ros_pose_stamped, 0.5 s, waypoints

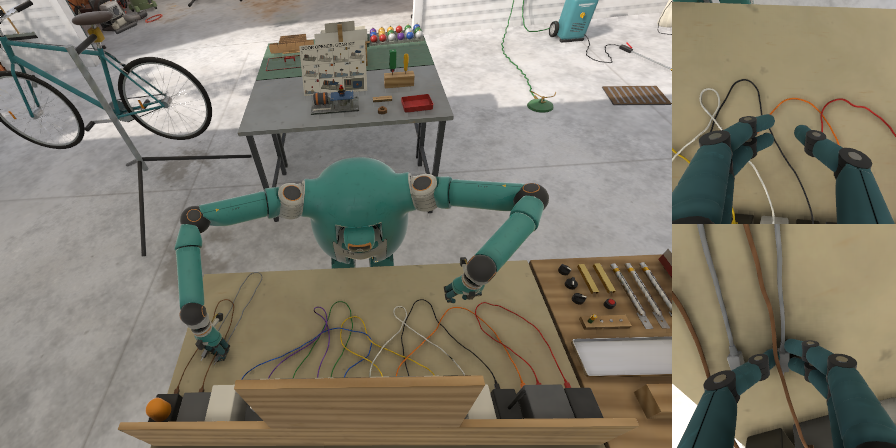R 484 -500 868, 12 2 -99, 29 96 6, 6, tips 0 -13 145, 12 9 146, -12 11 146. L 370 310 994, -22 -5 -98, -1 100 -5, 22, tips 0 20 146, 12 -18 147, -12 -19 146. Base. Camera 973 26 2038, -67 -8 -74, -1 100 -10
right_pose: {position: {x: 0.4836, y: -0.5000, z: 0.8678}, orientation: {x: 0.146, y: 0.987, z: 0.021, w: 0.059}}
right_gripper: {position: 0.0059}
right_thumb: {thumb_x: 0.0000, thumb_y: -0.0129, thumb_z: 0.1451}
right_index: {index_x: 0.0115, index_y: 0.0087, index_z: 0.1464}
right_middle: {middle_x: -0.0115, middle_y: 0.0115, middle_z: 0.1465}
left_pose: {position: {x: 0.3703, y: 0.3105, z: 0.9941}, orientation: {x: 0.001, y: -0.994, z: 0.025, w: 0.109}}
left_gripper: {position: 0.0216}
left_thumb: {thumb_x: 0.0000, thumb_y: 0.0201, thumb_z: 0.1458}
left_index: {index_x: 0.0115, index_y: -0.0183, index_z: 0.1467}
left_middle: {middle_x: -0.0115, middle_y: -0.0187, middle_z: 0.1465}
base: {forward: 0.0000, left: 0.0000, turn_left: 0.000}

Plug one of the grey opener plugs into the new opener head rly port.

right_pose: {position: {x: 0.4840, y: -0.4930, z: 0.8971}, orientation: {x: 0.145, y: 0.987, z: 0.023, w: 0.058}}
right_gripper: {position: 0.0000}
right_thumb: {thumb_x: 0.0000, thumb_y: 0.0081, thumb_z: 0.1351}
right_index: {index_x: 0.0115, index_y: -0.0073, index_z: 0.1393}
right_middle: {middle_x: -0.0115, middle_y: -0.0055, middle_z: 0.1396}
left_pose: {position: {x: 0.3706, y: 0.3101, z: 0.9944}, orientation: {x: 0.001, y: -0.994, z: 0.025, w: 0.109}}
left_thumb: {thumb_x: 0.0000, thumb_y: 0.0202, thumb_z: 0.1458}
left_index: {index_x: 0.0115, index_y: -0.0185, index_z: 0.1467}
left_middle: {middle_x: -0.0115, middle_y: -0.0182, middle_z: 0.1466}
base: {forward: -0.0001, left: 0.0000, turn_left: 0.000}
